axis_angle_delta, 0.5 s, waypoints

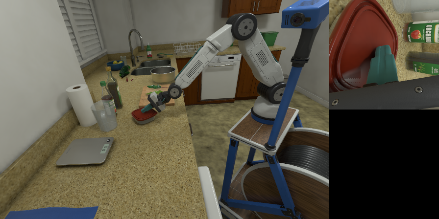R 737 549 969, 60 62 -51, 35 37 86, 0. Camera 39 997 1435, 65 -57 -50, -69 -72 -8

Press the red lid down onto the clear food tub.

position: -1.2 -1.1 4.1; rotation: -0.71 0.70 0.03 1.4; gripper: 4.0
